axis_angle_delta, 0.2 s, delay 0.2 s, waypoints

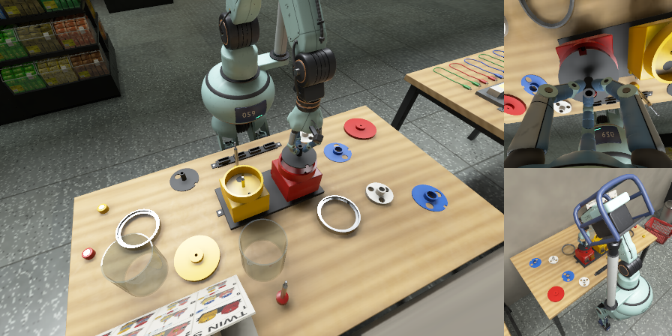R 441 7 192, 0 0 -100, -67 -75 0, 11, tips 0 -13 145, 13 7 146, -11 7 146. Base. Camera 877 -322 718, -61 24 -76, 39 92 -3

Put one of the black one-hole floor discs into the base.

position: -0.2 0.0 -1.9; rotation: 0.28 0.92 -0.28 0.7; gripper: 0.0; thumb: 0.0 1.3 -0.7; index: -2.0 -1.2 -1.3; middle: 1.9 -0.8 -1.1
base: 0.0 0.0 0.0
